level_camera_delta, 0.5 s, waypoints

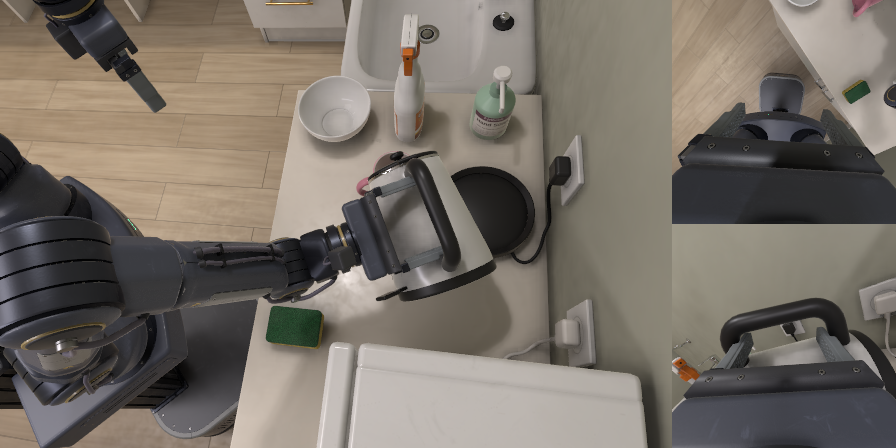R 56 608 253, 95 0 32, 29 40 -87, 92. L -345 472 426, 0 100 0, 61 0 -79, 110. Camera 840, -13 92 37, 99 14 0

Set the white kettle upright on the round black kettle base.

R500497500500500499518 L499500500500500500500
